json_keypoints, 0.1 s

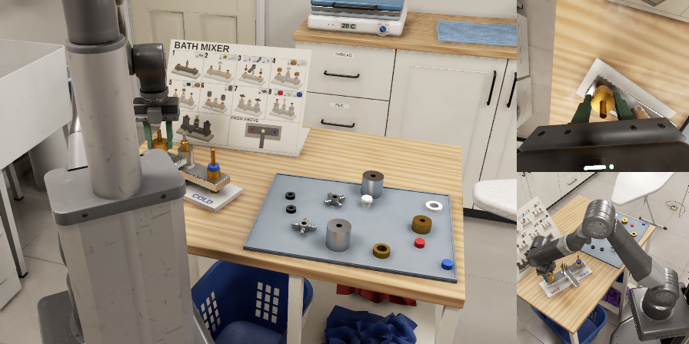R 569 -224 93, 0 0 -100, -38 -92 0, 40. Base. Camera -660 67 737, 78 -36 -51, -42 -91 0
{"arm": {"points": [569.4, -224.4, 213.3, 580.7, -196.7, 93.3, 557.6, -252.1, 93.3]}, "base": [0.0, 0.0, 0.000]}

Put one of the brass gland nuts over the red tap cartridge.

{"arm": {"points": [569.6, -226.4, 214.5, 578.6, -203.5, 94.5, 559.4, -249.4, 94.6]}, "base": [-0.1, 0.2, 0.000]}
